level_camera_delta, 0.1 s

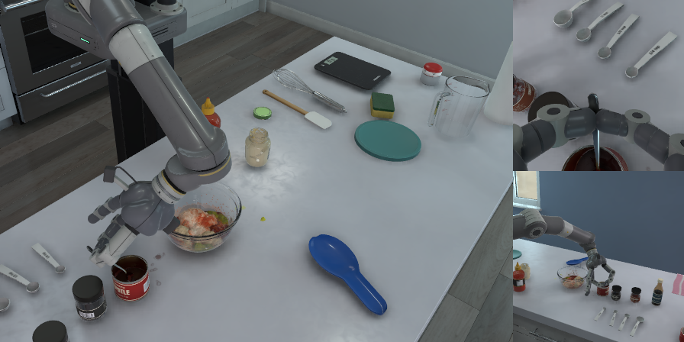R -242 741 652, -69 68 -25, -7 28 96, 0, tips 0 -14 158, 30 100 174, 0 6 160, -30 105 172. Camera 831, 4 63 78, 100 -7 0

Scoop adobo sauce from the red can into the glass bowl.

R484502500503507464501t500502498i500499501m500496498r500506496
